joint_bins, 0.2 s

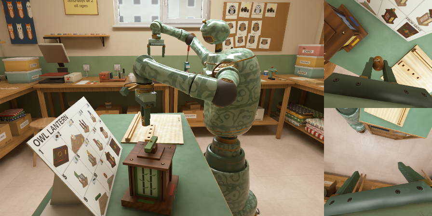R joints 153 45 -122 78 -105 131 -146, 505 -341 396, 1 2 -100, 82 57 2, 110. L joints 83 81 -58 102 -138 131 3, 435 479 192, 0 0 -100, 50 -86 0, 26. Torso joints 259. Base. Camera 289 1186 481, 11 -94 -31, -99 -11 0

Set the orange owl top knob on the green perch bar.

128 128 128 128 128 128 128 255 130 135 133 115 122 138 160 38 128 128 128 128
